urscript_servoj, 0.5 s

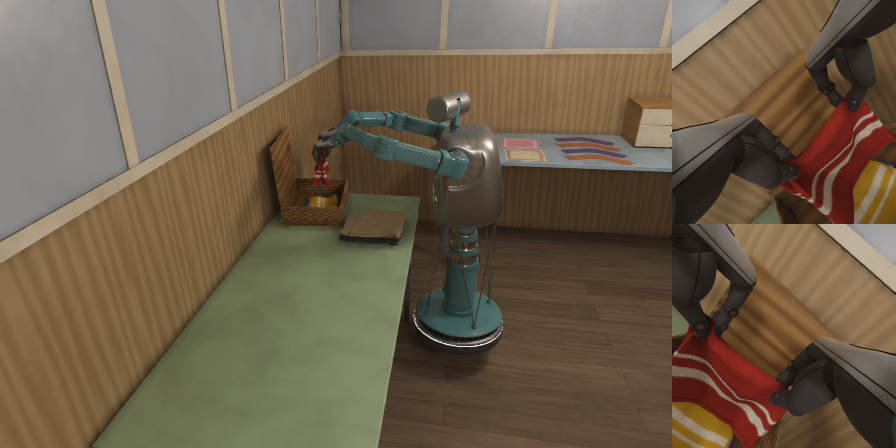R joints 110 17 -87 64 62 -58 46, 727 -76 294, 26 7 -96, 95 15 27, 0, tips 13 34 124, 21 48 125, 9 51 125. L joints 118 17 -101 69 69 -51 59, 713 51 292, 26 -13 -96, -95 11 -28, 0, tips 16 -36 125, 21 -50 126, 4 -51 123. Torso joints 253. Base. Camera 147 2287 1040, 20 -88 -43, -98 -20 -3
servoj([1.9216, 0.2995, -1.5261, 1.1169, 1.0853, -1.0103, 0.8069]) # right
rq_move(254) # right
set_thumb([0.013, 0.034, 0.124]) # right
set_index([0.021, 0.048, 0.125]) # right
set_middle([0.009, 0.051, 0.125]) # right
servoj([2.0510, 0.2967, -1.7652, 1.2005, 1.1994, -0.8970, 1.0225]) # left
rq_move(255) # left
set_thumb([0.016, -0.036, 0.125]) # left
set_index([0.021, -0.050, 0.126]) # left
set_middle([0.004, -0.051, 0.123]) # left
set_torso([0.253])
set_base([0.000, 0.000, 0.0000])

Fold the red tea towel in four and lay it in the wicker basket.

servoj([1.9222, 0.2981, -1.5266, 1.1157, 1.0847, -1.0117, 0.8067]) # right
rq_move(255) # right
set_thumb([0.020, 0.074, 0.104]) # right
set_index([0.018, 0.023, 0.111]) # right
set_middle([0.005, 0.039, 0.119]) # right
servoj([2.0506, 0.2997, -1.7646, 1.2022, 1.1999, -0.8956, 1.0207]) # left
set_thumb([0.020, -0.075, 0.104]) # left
set_index([0.018, -0.022, 0.111]) # left
set_middle([0.005, -0.044, 0.119]) # left
set_base([0.000, -0.001, -0.0003])
